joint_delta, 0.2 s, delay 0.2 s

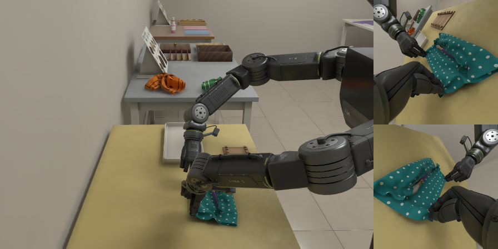R joints 83 30 -109 70 126 -40 -75, 589 -88 32, 17 0 -98, -1 100 0, 0, tips 12 30 106, 20 39 105, 6 40 106, -9 35 48, -19 35 44. L joints 80 31 -104 71 120 -41 -71, 588 86 33, 17 0 -98, 0 100 0, 0, tips 12 -32 106, 21 -39 104, 6 -40 107, -9 -36 48, -19 -34 44. Torso joints 689. Base. Camera 635 969 663, -3 -92 -39, -100 3 1

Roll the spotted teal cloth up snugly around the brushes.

R500500500500500500500501t501514496i499497499m499494497r500500500l500500500 Lt501485496i498504499m499506497r500500500l500500500 B500500500
